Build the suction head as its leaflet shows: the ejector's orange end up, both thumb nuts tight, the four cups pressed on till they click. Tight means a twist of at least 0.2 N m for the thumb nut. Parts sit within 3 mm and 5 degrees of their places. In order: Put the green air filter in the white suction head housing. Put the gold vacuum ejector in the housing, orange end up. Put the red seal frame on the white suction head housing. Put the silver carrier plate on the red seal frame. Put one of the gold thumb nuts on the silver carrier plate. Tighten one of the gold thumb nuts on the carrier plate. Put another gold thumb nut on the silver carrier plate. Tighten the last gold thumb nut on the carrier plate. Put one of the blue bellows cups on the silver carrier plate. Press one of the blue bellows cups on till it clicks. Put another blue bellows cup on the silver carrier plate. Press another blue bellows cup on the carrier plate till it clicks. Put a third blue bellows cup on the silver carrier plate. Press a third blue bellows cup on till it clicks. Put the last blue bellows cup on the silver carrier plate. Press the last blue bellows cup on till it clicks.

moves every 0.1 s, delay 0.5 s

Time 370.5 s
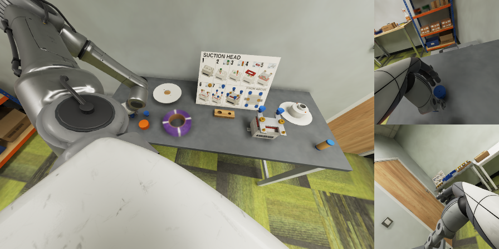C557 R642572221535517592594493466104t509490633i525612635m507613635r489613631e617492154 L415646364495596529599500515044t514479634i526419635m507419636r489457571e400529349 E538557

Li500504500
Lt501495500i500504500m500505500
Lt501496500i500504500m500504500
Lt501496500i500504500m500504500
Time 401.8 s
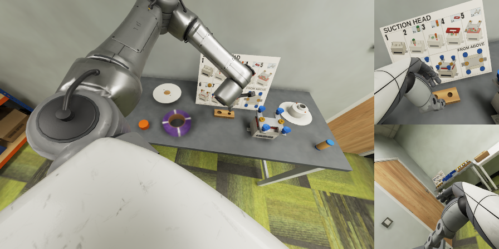C557 R642572220535517592594493466104t509490633i525612635m507613635r489613631e617493154 L555623361534594502503501400039t514477634i526422635m507422636r489457571e477526367 E538557

hold
hold
hold
hold
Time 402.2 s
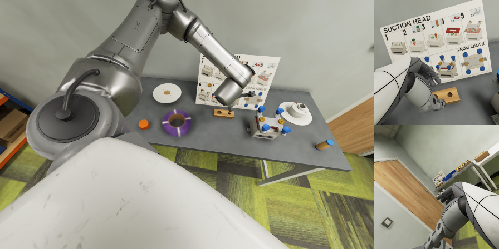C557 R642572220535517592594493466104t509490633i525612635m507613635r489613631e617493154 L555623361534594502503501400039t514477634i526422635m507422636r489457571e477526367 E538557

hold
hold
hold
hold
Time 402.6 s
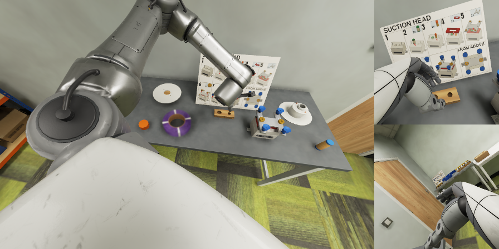C557 R642572220535517592594493466104t509490633i525612635m507613635r489613631e617493154 L555623361534594502503501400039t514477634i526422635m507422636r489457571e477526367 E538557

done
